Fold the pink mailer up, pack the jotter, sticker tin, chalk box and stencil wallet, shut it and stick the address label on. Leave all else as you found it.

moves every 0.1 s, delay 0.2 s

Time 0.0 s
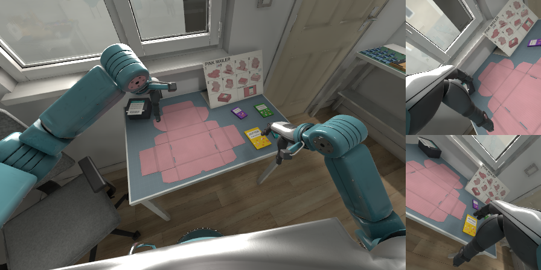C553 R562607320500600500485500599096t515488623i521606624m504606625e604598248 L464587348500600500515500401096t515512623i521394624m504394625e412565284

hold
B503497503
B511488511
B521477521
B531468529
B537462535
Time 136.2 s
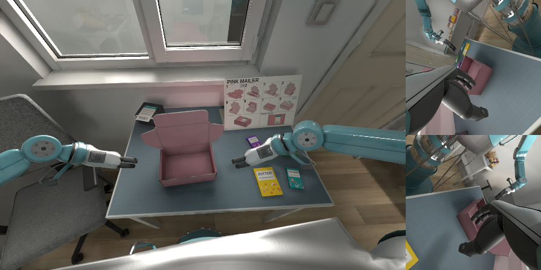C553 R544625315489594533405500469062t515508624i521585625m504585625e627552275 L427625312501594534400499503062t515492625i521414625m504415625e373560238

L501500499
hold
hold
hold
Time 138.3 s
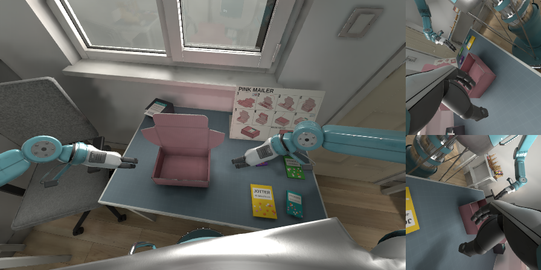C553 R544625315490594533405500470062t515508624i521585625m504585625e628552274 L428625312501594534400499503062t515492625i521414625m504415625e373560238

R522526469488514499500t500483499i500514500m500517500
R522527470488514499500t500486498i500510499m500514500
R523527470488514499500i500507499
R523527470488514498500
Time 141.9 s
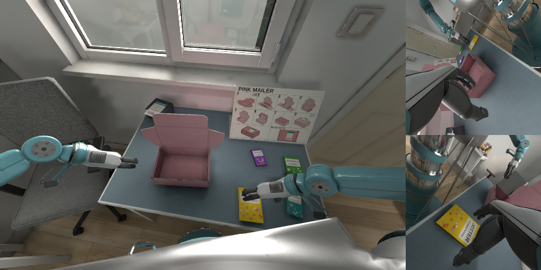C553 R555647286500600500401500511096t515487623i521606624m504606625e631555265 L428625312501594534400499503062t515492625i521414625m504415625e373560238

R493500498
hold
hold
hold
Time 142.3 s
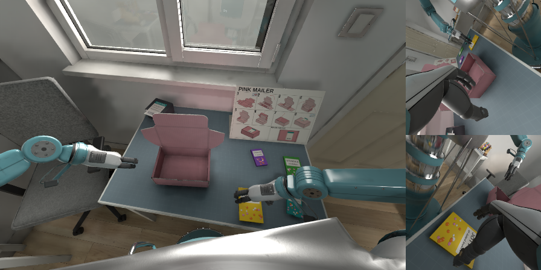C553 R550647284500600499401500511096t515487623i521606624m504606625e630558266 L428625312501594534400499503062t515492625i521414625m504415625e373560238

hold
hold
R501501500
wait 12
R500512500
R500524500500499500500
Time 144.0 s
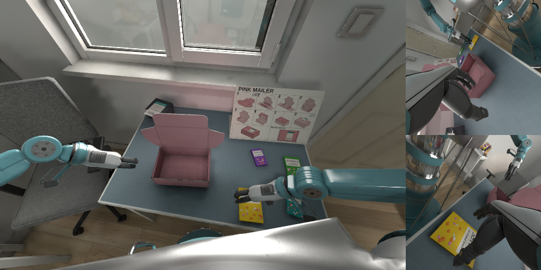C553 R550648284500600499401500511096t515487623i521606624m504606625e630558266 L428625312501594534400499503062t515492625i521414625m504415625e373560238

R499526499
R499520500
R500511500
hold
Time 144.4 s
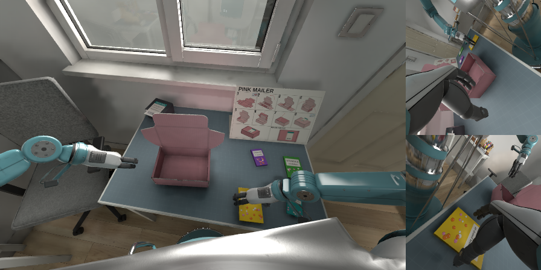C553 R550657284500600499401500510096t515487623i521606624m504606625e627564267 L428625312501594534400499503062t515492625i521414625m504415625e373560238

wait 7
Rm501499500
hold
hold
hold
hold
Rt500505501i500496501m500498500
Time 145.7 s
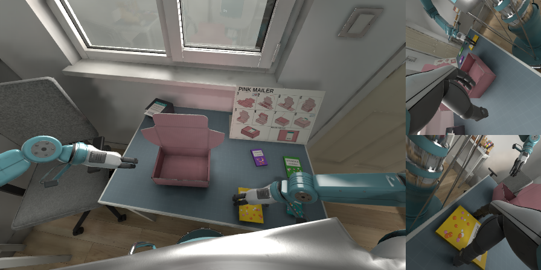C553 R550658284500600500401500511096t515488623i521606624m505606625e627564267 L428625312501594534400499503062t515492625i521414625m504415625e373560238

Rt500511502i500492501m500494500
Ri500492501
Rt500508501i500494500m500494500
Rt501500500i499500500m500494500
Rt500499500m500494500
Rm500494500
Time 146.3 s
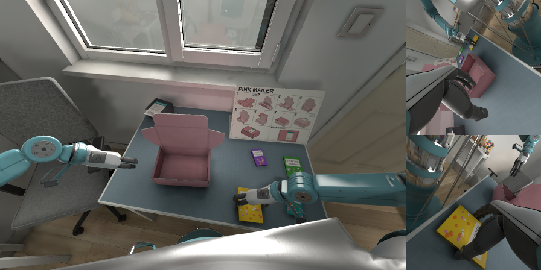C553 R550658284500600499401500510088t515496624i521598625m505601625e627564268 L428625312501594534400499503062t515492625i521414625m504415625e373560238

Rt500502500i500499500m500499500
Rt500510502i500495501m500498501
Rt500516502i500491502m500496501
Rt500519502i500489502m500494501
